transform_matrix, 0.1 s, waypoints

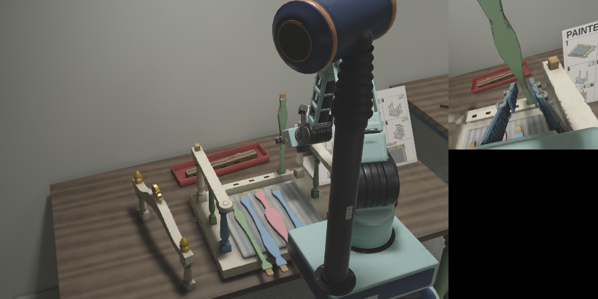R 608 -59 189, 81 -1 -58, -1 -100 1, 29. Base. Camera -757 575 1169, 79 -24 -56, -32 -95 -5
matrix: 0.581 -0.007 0.814 0.608 0.003 -1.000 -0.011 -0.059 0.814 0.009 -0.581 0.189; gripper: 0.029
base: 0.000 0.000 0.000

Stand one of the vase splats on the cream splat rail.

matrix: 0.618 -0.007 0.786 0.600 0.001 -1.000 -0.010 -0.059 0.786 0.007 -0.618 0.195
